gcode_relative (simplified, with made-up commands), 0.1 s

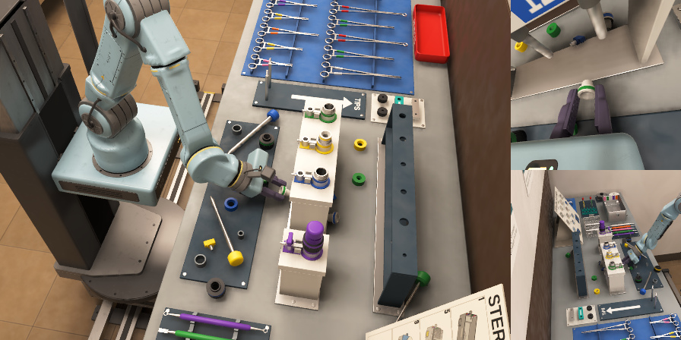R 528 -168 20, 82 10 -56, 2 -99 -15, 24. Base. Camera 606 -826 917, -12 62 -77, 98 19 0

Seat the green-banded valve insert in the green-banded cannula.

G91 G1 X-4.8 Y0.9 Z12.4 A2.2 B1.8 C0.7 S0.5
